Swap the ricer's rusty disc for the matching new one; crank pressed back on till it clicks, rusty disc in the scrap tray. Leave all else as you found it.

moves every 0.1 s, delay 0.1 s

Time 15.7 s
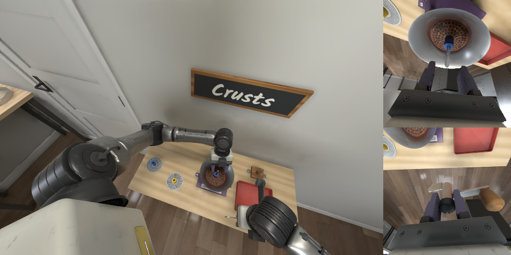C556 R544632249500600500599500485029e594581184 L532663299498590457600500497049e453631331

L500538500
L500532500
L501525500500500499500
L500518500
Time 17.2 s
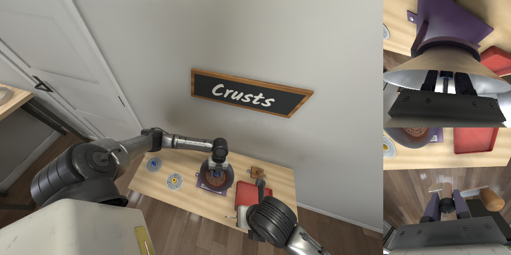C556 R544632249500600500599500485029e594581184 L532682298499590457600500497032e451636326

hold
hold
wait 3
L500494500
L500487500
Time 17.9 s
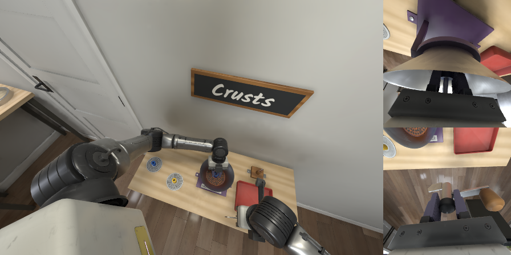C556 R544632249500600500599500485029e594581184 L532682298499590457600500497025e451636326

L501475501
L501465501
L501455500
L500450500
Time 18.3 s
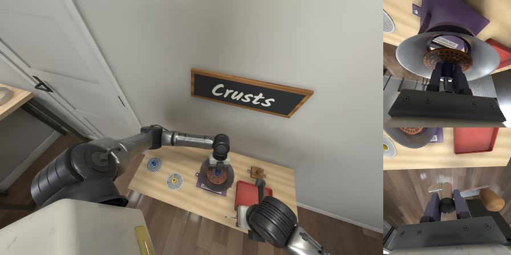C556 R544632249500600500599500485029e594581184 L532671298499590457600500497025e451634328

L503452499500498500500
L507460497500496501500
R500499500 L518473491499494501500
L530485485499493500500
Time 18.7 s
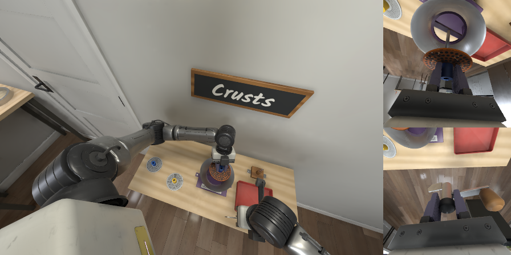C556 R544632249500600500599500485029e594581184 L534653298500590457600500500025e455630332

L541494480500492500500
L548499477500492500500
L550501476500491499500
L549502476500491499500
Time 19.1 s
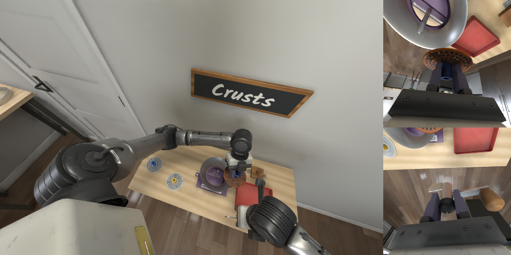C556 R544632249500600500599500485029e594580185 L551651289504590456599501512025e470631326

L548508476500491499500
L547515477500490500500
L542527480500489500500
L534537484500489499500
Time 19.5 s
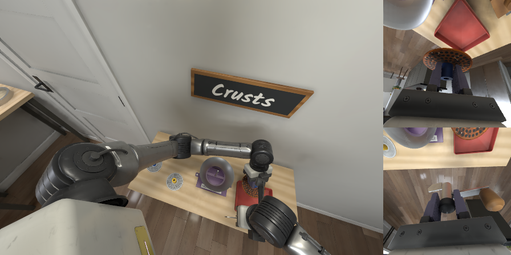C556 R544632249500600500599500485029e594580185 L571655280510590457597501525025e486632316

L525546489500490499500
L519550492501491499500
L515550494501492500500e506506482
L513546494500493500500
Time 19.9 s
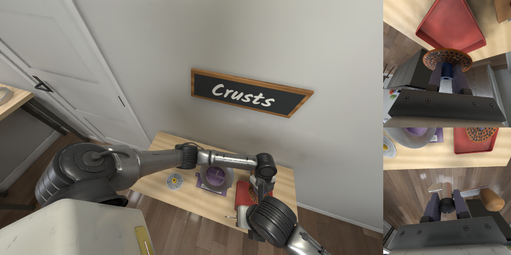C556 R544632249500600500599500485029e594580185 L581673275516590460593500538025e492634305

L511539496500494499500
L508531497500495499500
L505521498501496500500
L503512500500497500500
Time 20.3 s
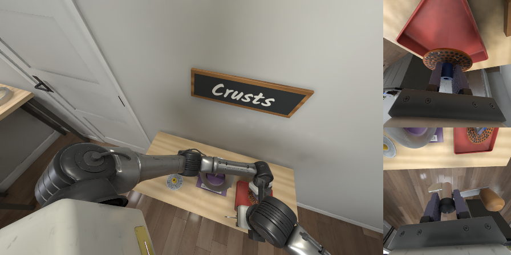C556 R544632249500600500599500485029e594580185 L585688273520590461589500545025e495636299

L502505500
hold
L500500500
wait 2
L500506499
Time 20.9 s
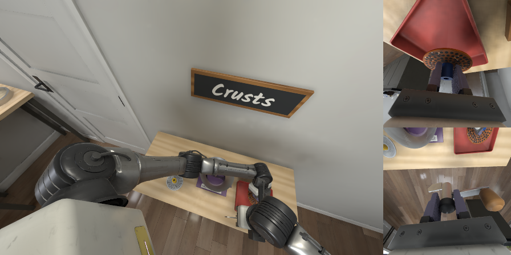C556 R544632249500600500599500485029e594580185 L586690273520590461588500547025e496636297

L500513498
L499523496
L499528495
L499527495
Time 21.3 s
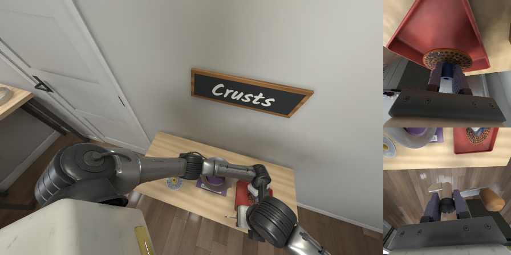C556 R544632249500600500599500485029e594580185 L586696272520590461588500547025e497636295

L500521497
L500515499
L500511501501500500525
L500506500
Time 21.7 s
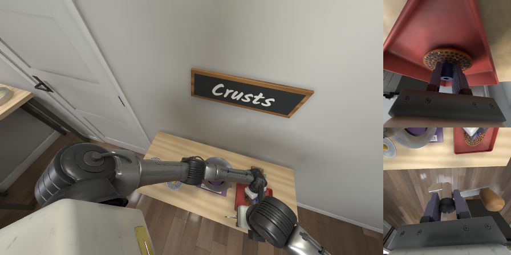C556 R544632249500600500599500485029e594580185 L586705271520590461588500547025e499636290

hold
L499502500500500500500
hold
L500500500
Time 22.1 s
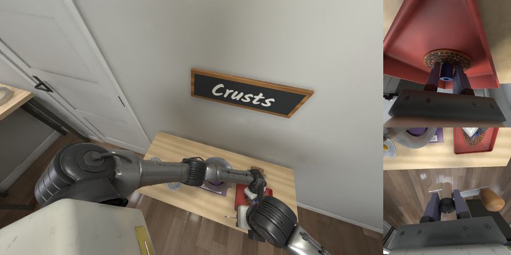C556 R544632249500600500599500485029e594580184 L586707271520590462588500547034e500636289

hold
hold
hold
hold
L500494500
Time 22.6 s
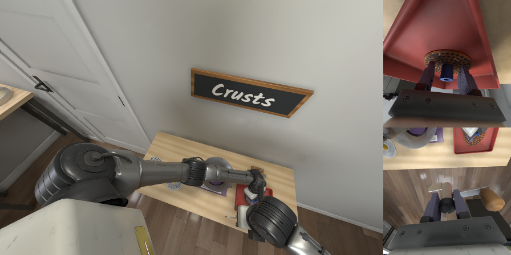C556 R544632249500600500599500485029e594580185 L586707271520590462588500547050e500636289

L500486500
L499474501500501500500
L497463503e488502520
L491455508500502500500e483502527
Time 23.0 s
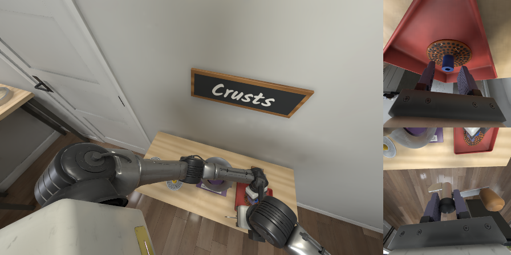C556 R544632249500600500599500485029e594580184 L585699271520590462589500546050e498637292

L483453513500503500500e479502530
L474457519500504500500
L468462524499504500500
L464466527499504500500
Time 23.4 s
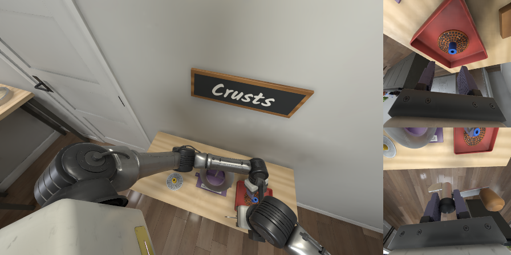C556 R544632249500600500599500485029e594580184 L577681277519590461591499542050e489637303

L463468527499503501500
L462468527500503501500
L462469528500503500500
L461471528500504500500e466491530
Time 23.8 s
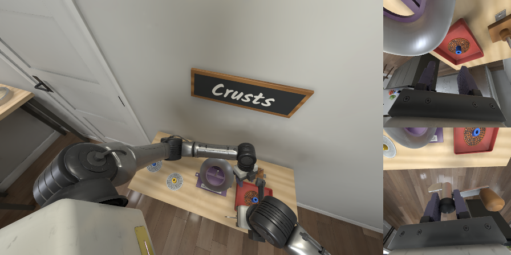C556 R544632249500600500599500485029e594580184 L562667288517590460592499538050e475637316

L459474527499504501500e465489529
L456478526499504501500
L453482525499504500500
L450488524500504500500
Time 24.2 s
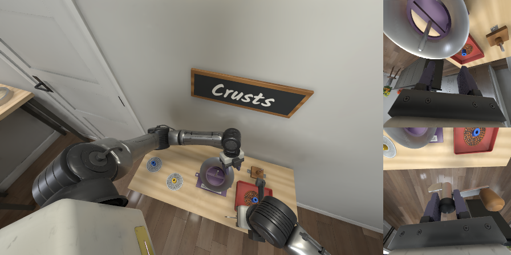C556 R544632249500600500599500485029e594580184 L544657298515590459594500534050e461634327

L448492523500504500500
L447499520500504501500
L447504517500504501500
L448510515499504500500
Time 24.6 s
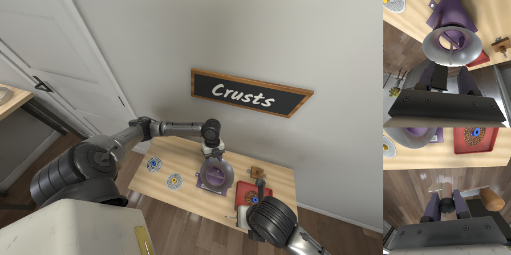C556 R544632249500600500599500485029e594580184 L523655307512590459596500528050e440628335

L448514513499503500500
L448518511500503501500
L448520510500503501500
L449522509500503500500
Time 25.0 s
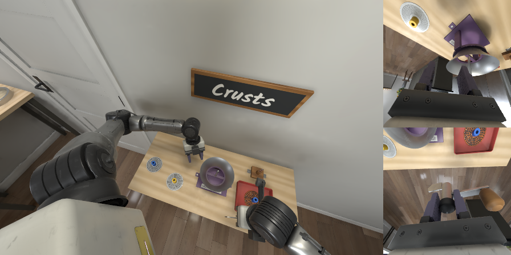C556 R544632249500600500599500485029e594580184 L501661312510590458597500524050e417619338

L449523509500504500500
L449523509500504500500
L449522509500503500500
L449522509500503500500
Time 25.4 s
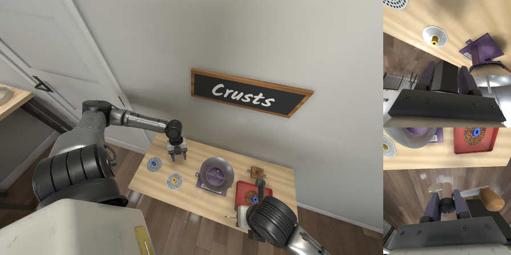C556 R544632249500600500599500485029e594580184 L480670316508590457598500519050e400605339

L449522509500503500500
L450522509500503500500
L450522509500503501500
L452522508500503501500
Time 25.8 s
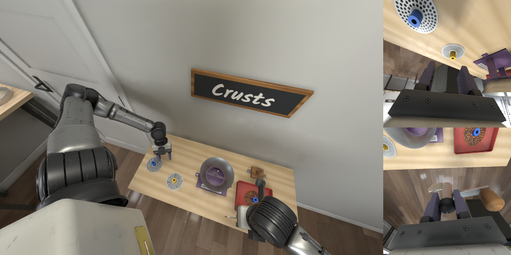C556 R544632249500600500599500485029e594580184 L458679319507590457599499515050e392588342

L455520507500503500500
L463517506501503500500
L472515505
L484513503500501500500
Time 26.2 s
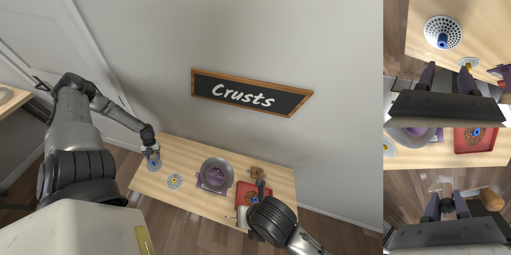C556 R544632249500600500599500485029e594580184 L441687322505590457599500511050e393579344

L492510501
L498506500
L500502500
hold
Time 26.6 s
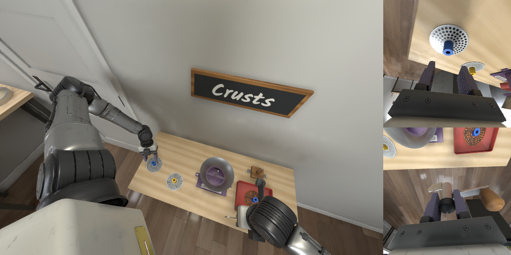C556 R544632249500600500599500485029e594580185 L438691322505590457599499510050e390581342

hold
hold
L500505500
L500512500
L500522499
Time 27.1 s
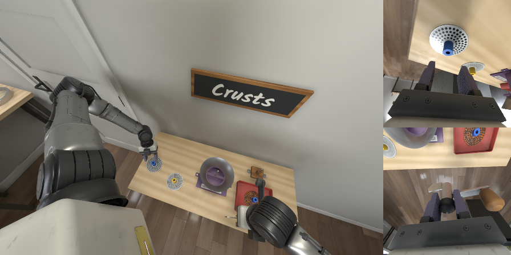C556 R544632249500600500599500485029e594580184 L438691322505590457599500510050e390582342

L500529498
L500529498
L501524499
L500517500
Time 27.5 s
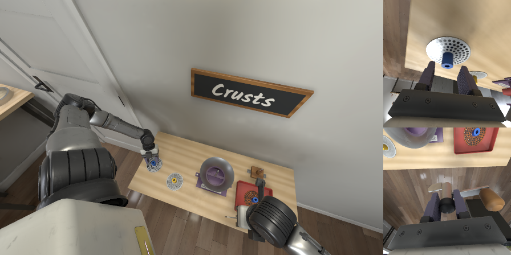C556 R544632249500600500599500485029e594580185 L438702322505590456599500510050e387596334

L500512500
L500506500
hold
hold
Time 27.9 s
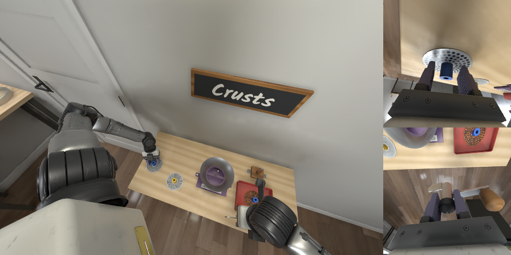C556 R544632249500600500599500485029e594580185 L438707322505590456599500510050e387601331

L500500501500501500460
L500500500500501500460
L500500500500500500460
hold
hold
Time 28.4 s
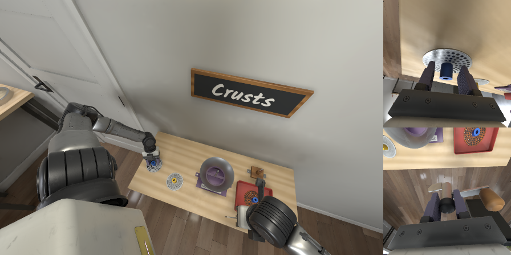C556 R544632249500600500599500485029e594580184 L438707322504590457600500509050e387602331

L500500500500500500460
hold
hold
hold
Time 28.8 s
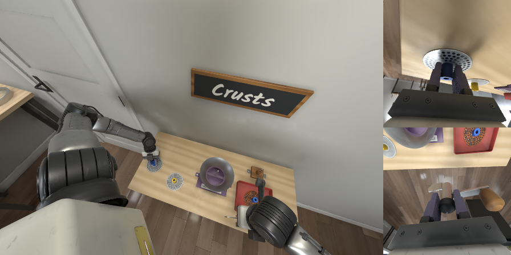C556 R544632249500600500599500485029e594580184 L438707322505590457600500510026e387601331

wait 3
L500494500
L501485500
L502472501
L505460500500501500500
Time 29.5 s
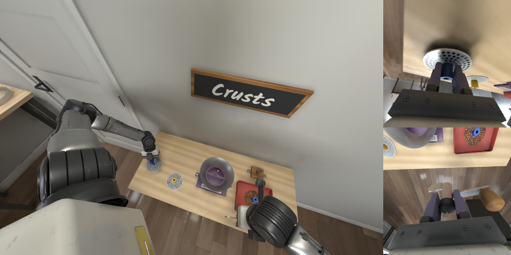C556 R544632249500600500599500485029e594580185 L438703322504590457600500510025e386599333

L514453497500502500500
L525452494
L535456491499502500500
L541461489499502500500
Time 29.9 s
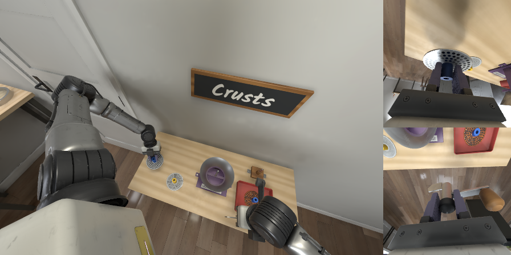C556 R544632249500600500599500485029e594580184 L445685320504590457600500508025e392581343

L544464488
L544464488500501500500
L544464489500502500500
L544465489
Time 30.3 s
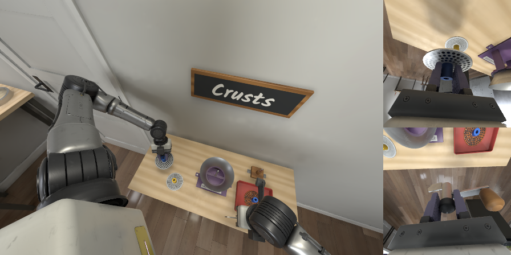C556 R544632249500600500599500485029e594580185 L463669316502590457600500505025e394581345

L546467488499502500500
L548470488
L550474487500502499500
L552479486500502499500
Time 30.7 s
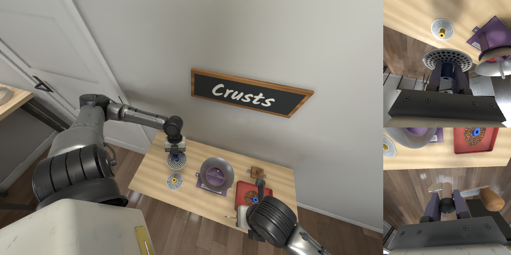C556 R544632249500600500599500485029e594580185 L482656311501590456600500503025e400599342

L554485486500502500500
L556490486
L557494486500502500500
L556498486
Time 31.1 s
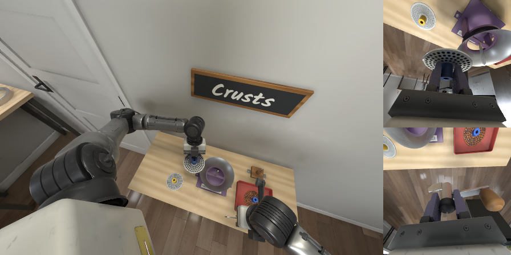C556 R544632249500600500599500485029e594580185 L505650305500590456600500500025e422619340

L553500487500501499500
L549501487500501499500
L539506490
L528511493500501500500
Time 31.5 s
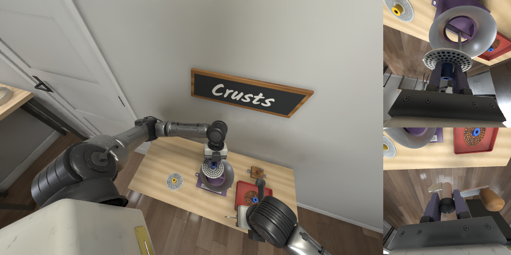C556 R544632249500600500599500485029e594580185 L526650300499590456600500498025e446628335

L514513497500501500500
L505511499
L501506500
hold
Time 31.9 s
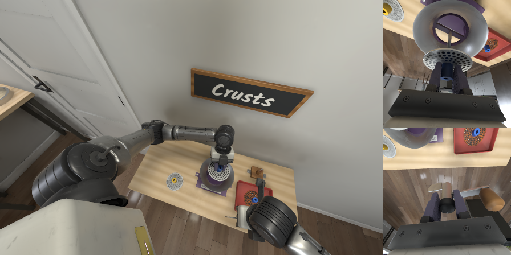C556 R544632249500600500599500485029e594580185 L532655299498590457600500497025e454630332

hold
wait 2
L500505501
L500511501
L499516500
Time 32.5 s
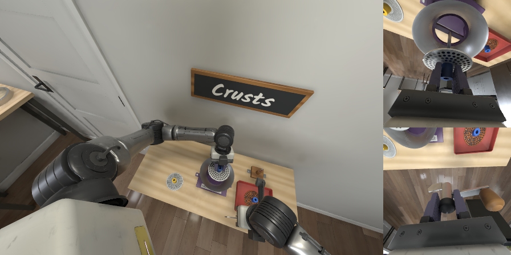C556 R544632249500600500599500485029e594580184 L532656299499590456600500497025e454631332

L499519500
L500524500
L501529500
L500533500
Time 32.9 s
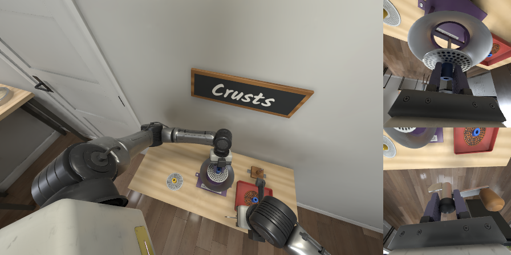C556 R544632249500600500599500485029e594580184 L532664299498590456600500497025e452632330

L500533500
L500528501
L500521500
L500514500
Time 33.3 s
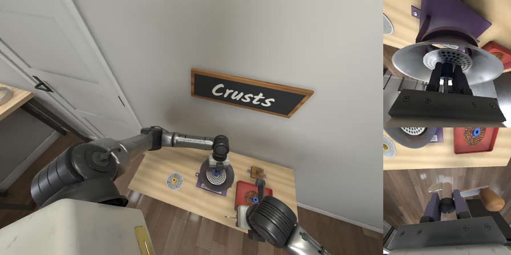C556 R544632249500600500599500485029e594580185 L532678298498590456600500497025e451636327

L500510500
L500505501
hold
hold
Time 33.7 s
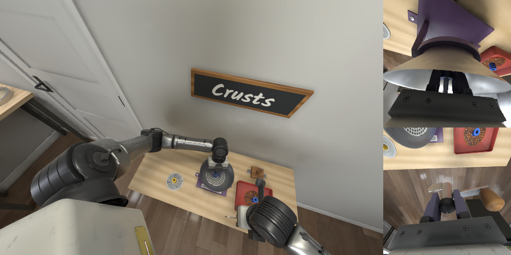C556 R544632249500600500599500485029e594580185 L532682298499590456600500497025e451637326

hold
L500500500500500500524
hold
hold
hold
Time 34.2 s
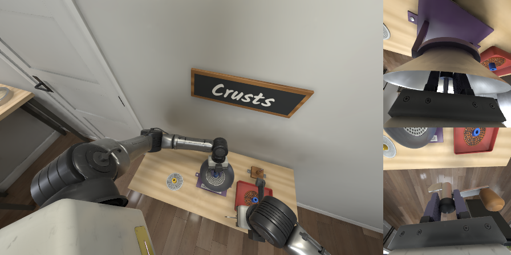C556 R544632249500600500599500485029e594580185 L532682299499590456600500497034e451637326

hold
hold
L501499500
L501494500
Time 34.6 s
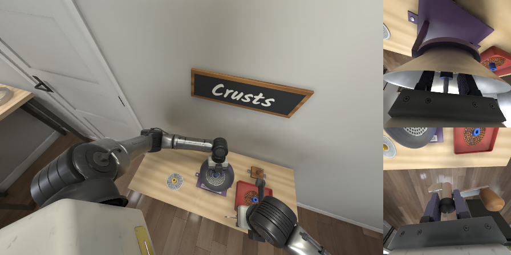C556 R544632249500600500599500485029e594580184 L532682299499590456600500497049e451637326

L500487500
L500474500
L500462500
L501451501
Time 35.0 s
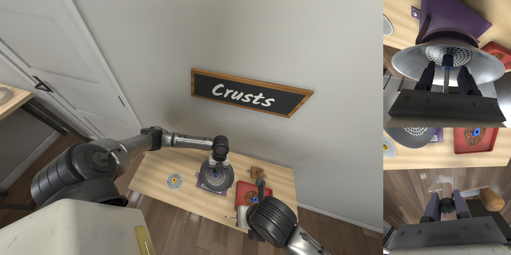C556 R544632249500600500599500485029e594580185 L532675298499590456600500497049e451635327

L499448500
L492453502
R500500501 L481463504
R498500505 L466478507
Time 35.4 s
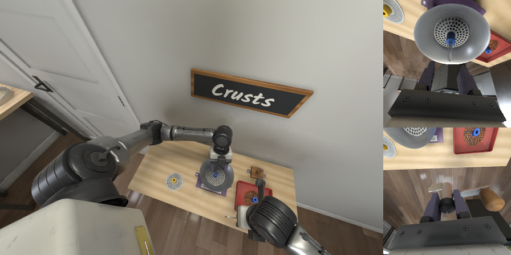C556 R544632249500600500599500485029e594581184 L530655299499590457600500497049e452631332

R496500512500501500500 L454490509
R493501524500503500500 L446497511
R491503535500504500500 L445498512
R489503545500505499500 L447499512
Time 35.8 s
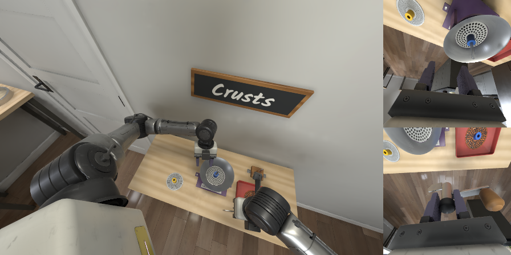C556 R542633256500600500598500482029e593581190 L510650303499590457600500497049e435625338

R488503550500505499500 L451499511
R487503553500505500500 L459499509
R487504553500506500500 L468499507
R488504552501506500500e475500543 L479499505
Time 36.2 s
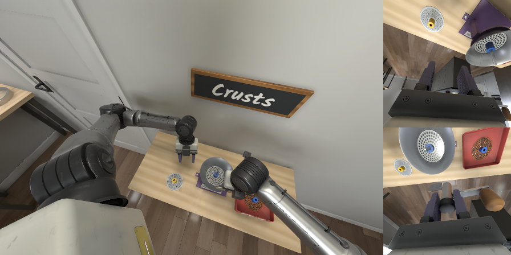C556 R537634277500600499597500475029e586584208 L492650307499590457600500497049e413612341

R488505549501506500500 L487500503
R491509540501505499500 L494500501
R493516529500504499500
R496523516500503500500 L500500500
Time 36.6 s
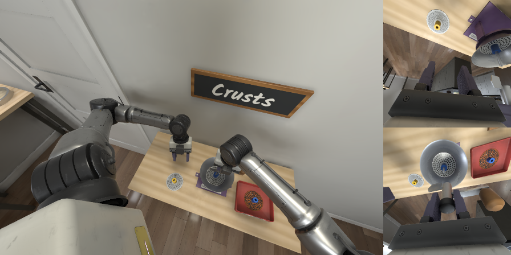C556 R533638295500600500595500468029e575585224 L486650308499590456600500497049e407605343

R499525507501502500500
R501520501
R501513499
hold
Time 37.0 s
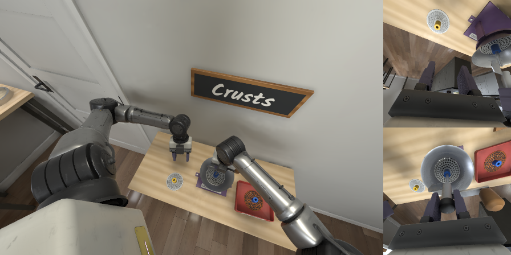C556 R532647298500600500594500465029e571590227 L487650308499590456600500497049e407605343

R500501500
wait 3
R501504500
R501510500
R500516500
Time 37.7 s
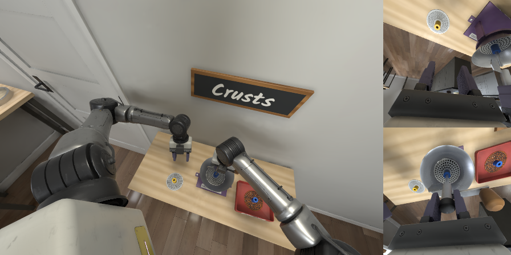C556 R532648298500600501594500465029e570591226 L487650308499590456600500497049e407605343

R500518500
R500524500
R500527500
R500525500e494510501
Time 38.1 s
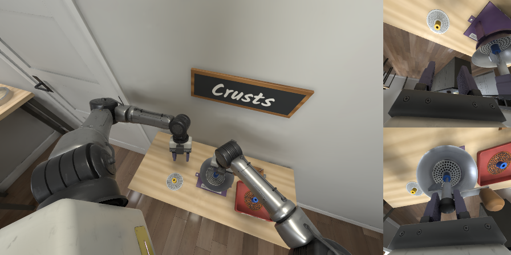C556 R532656298500600500594500465029e569596226 L487650308499590456600500497049e407605343

R500519500
R500513500
R500509499
R500506500
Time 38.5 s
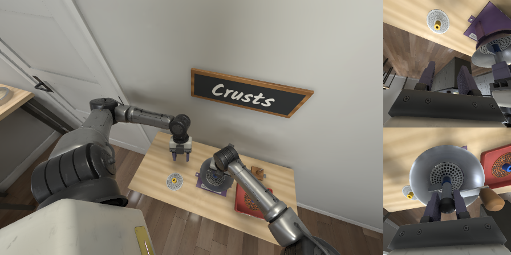C556 R532665298500600500594500465029e566600226 L487650308499590456600500497049e407605343

R501506500
R500509499
R500512499
R500514499
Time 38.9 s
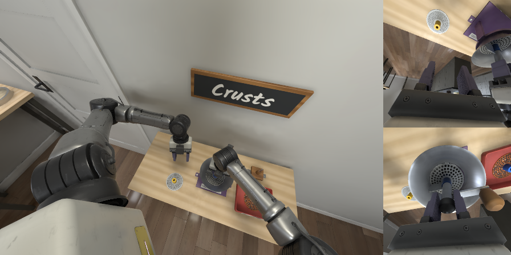C556 R532666298500600500594500465029e566600226 L487650308499590456600500497049e407605343

R500516499
hold
R500515499
hold
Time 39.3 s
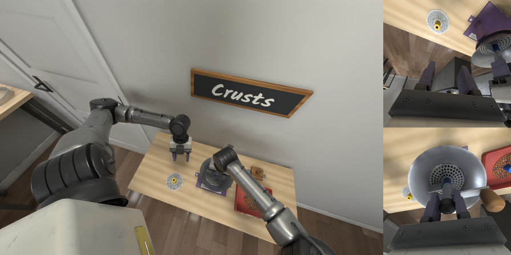C556 R532667298500600501594500465029e566601226 L487650308499590456600500497049e407605343

hold
R500510499
R500505499
R500501499
R500498499
